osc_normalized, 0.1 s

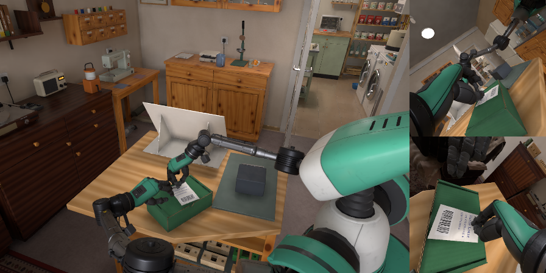R 636 10 87, 0 0 -100, 53 85 0, 0, tips 13 41 121, 23 48 125, 4 48 124, -10 41 60, -22 40 55. L 565 121 143, -1 -75 -66, 14 65 -74, 11, tips 15 -34 125, 23 -60 126, 6 -60 126, -10 -40 66, -21 -39 59. Base. Camera -7 564 791, 59 -64 -49, -72 -69 3

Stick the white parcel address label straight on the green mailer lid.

[0.000, 0.000, 0.000, 0.000, 0.000, 0.000, 1.00, 0.000, 0.000, 0.000, 0.000, 0.000, 0.000, 0.000, 0.000, 0.000, 0.000, 0.000, 0.000, 0.000, 0.000, 0.000, -0.003, -0.009, -0.011, 0.000, 0.000, 0.000, 0.76, 0.000, 0.000, 0.000, 0.000, 0.000, 0.000, 0.000, 0.000, 0.000, 0.000, 0.000, 0.000, 0.000, 0.000, 0.000, 0.000, 0.000, 0.000]
